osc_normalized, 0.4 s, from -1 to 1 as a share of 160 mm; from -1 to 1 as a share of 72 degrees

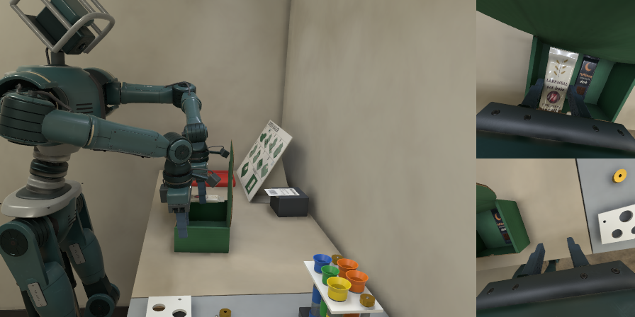R 460 -292 992, 7 17 -98, 10 -98 -17, 45. L 467 23 959, 13 2 -99, 10 -99 0, 47. Base. Camera 617 -1209 1403, -3 97 -24, 100 5 5

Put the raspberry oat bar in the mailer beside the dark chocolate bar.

[0.000, 0.000, 0.000, 0.000, 0.000, 0.000, 0.19, 0.029, -0.064, -0.199, 0.002, 0.002, 0.000, 0.19, 0.000, 0.000, 0.000]
